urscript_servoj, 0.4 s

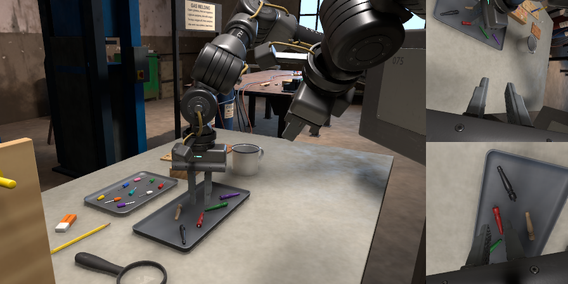R joints 109 -4 -126 76 -58 27 96, 579 -37 68, 0 0 -100, 97 -25 0, 20. L joints 101 49 -77 124 -56 24 150, 442 117 267, 1 -71 -71, -53 -60 60, 26. Torso joints 653. Base. Camera 654 610 397, -15 -94 -29, -99 16 0
servoj([1.8990, -0.0613, -2.1996, 1.3246, -1.0110, 0.4713, 1.6681]) # right
rq_move(208) # right
servoj([1.7702, 0.8563, -1.3357, 2.1648, -0.9858, 0.4184, 2.6186]) # left
rq_move(196) # left
set_torso([0.653])
set_base([0.000, 0.000, 0.0000])

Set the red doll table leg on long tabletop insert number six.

servoj([1.8686, -0.0692, -2.2284, 1.3236, -0.9714, 0.4459, 1.6872]) # right
servoj([1.7692, 0.8622, -1.3339, 2.1684, -0.9866, 0.4293, 2.6301]) # left
set_torso([0.654])
set_base([0.000, 0.000, 0.0002])
